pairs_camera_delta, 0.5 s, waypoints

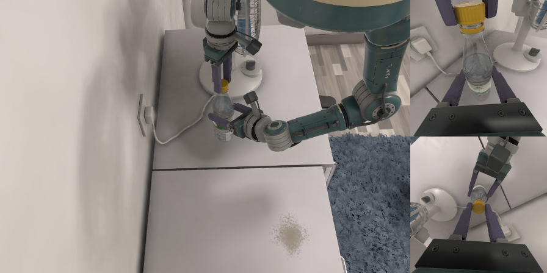R 44 -134 976, 6 58 81, -58 68 -45, 30. L 46 -71 1073, -54 -30 79, 78 -53 33, 56. Camera 1813, -6 -58 -82

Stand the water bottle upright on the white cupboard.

R: position x=-1 y=+0 z=+2 rotation rx=+3.6 ry=+36.0 rz=+50.6 grip=-30 | L: position x=+0 y=+0 z=-1 rotation rx=+0.5 ry=-0.3 rz=-0.4 grip=-6
